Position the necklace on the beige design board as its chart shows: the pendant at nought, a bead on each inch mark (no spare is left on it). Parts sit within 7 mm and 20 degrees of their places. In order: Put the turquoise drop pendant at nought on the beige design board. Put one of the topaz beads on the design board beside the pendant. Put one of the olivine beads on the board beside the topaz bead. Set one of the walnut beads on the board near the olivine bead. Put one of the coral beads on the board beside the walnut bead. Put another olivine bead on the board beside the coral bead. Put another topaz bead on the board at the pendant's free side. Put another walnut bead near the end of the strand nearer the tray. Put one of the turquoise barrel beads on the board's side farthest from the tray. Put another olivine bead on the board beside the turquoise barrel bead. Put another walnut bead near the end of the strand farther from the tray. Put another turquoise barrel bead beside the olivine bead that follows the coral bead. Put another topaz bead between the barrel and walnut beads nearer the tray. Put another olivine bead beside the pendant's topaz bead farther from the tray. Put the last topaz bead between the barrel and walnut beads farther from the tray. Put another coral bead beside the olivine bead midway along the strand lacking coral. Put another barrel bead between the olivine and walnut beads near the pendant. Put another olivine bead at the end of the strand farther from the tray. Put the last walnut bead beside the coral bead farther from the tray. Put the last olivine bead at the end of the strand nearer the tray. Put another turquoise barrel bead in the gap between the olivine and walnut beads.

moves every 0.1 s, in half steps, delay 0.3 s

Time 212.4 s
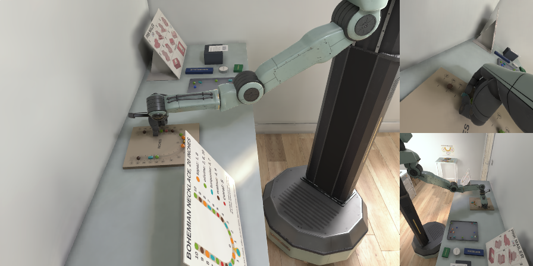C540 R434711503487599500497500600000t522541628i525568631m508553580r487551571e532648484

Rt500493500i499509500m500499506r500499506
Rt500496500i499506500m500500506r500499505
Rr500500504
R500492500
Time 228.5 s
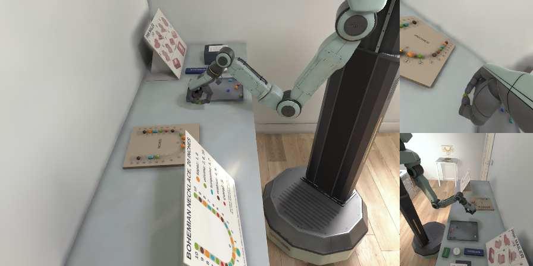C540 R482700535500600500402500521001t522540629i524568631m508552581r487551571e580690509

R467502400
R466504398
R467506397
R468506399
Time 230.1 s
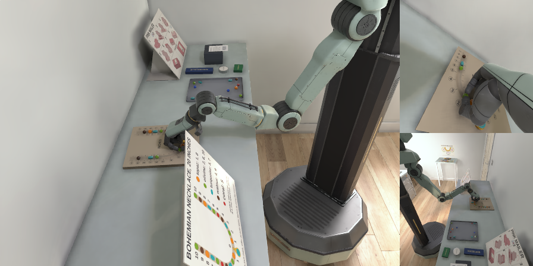C540 R461710471500600500402500521001t522540629i524568631m508552580r487551571e570686485

Rt500494500i499509500m500500502r500499503
Rt500495500m500500505r500498505
Rt500498500m500500506r500499506
R500498500t500501500i500503500m500500505r500499505
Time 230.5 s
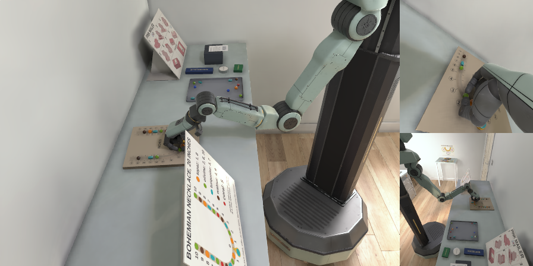C540 R461711471500600500402500520005t522538629i524571631m508552581r487551571e570686485

R500490500m500500503
R501480502i500500499r500500502
R507468512500504500500i500499500m500500501r500500501
R518464527500508500500
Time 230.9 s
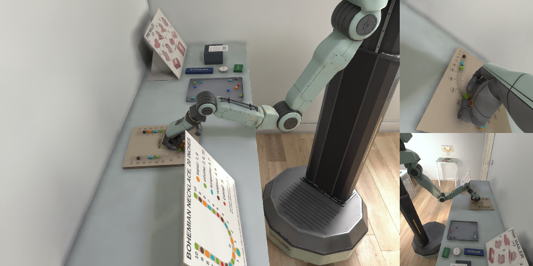C540 R462710471500600500402500521012t522534629i523579631m508552588r487549578e570686485

R533470550500514500500
R546478571500520500500
R553484583500522500500
R555488589502524499500
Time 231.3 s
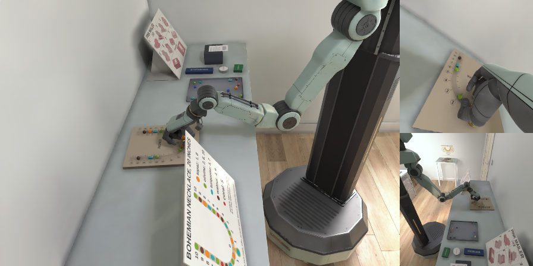C540 R463704474500600500403500524012t522535629i523578631m508552589r487548579e569686486

R558494589500524497500
R558496589500524497500
R556496591502524499500
R556498591502524499500
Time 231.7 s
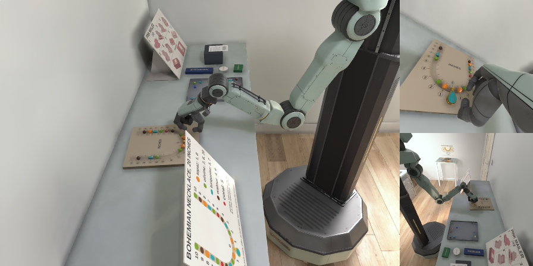C540 R475700492499600500408499539011t522535629i523578631m508552589r487548579e577690491

R558500589500524497500
R558500589500524497500
R558500589502524499500
R558502589502526499500
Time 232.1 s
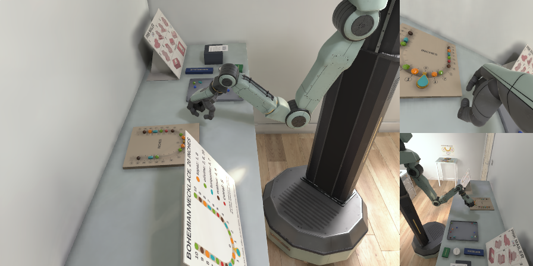C540 R487699512499600500417499555011t522535629i523578631m508552589r487548579e585693497

R556502591502526499500
R556502591502524499500
R558502589502524499500
R559502591502524499500
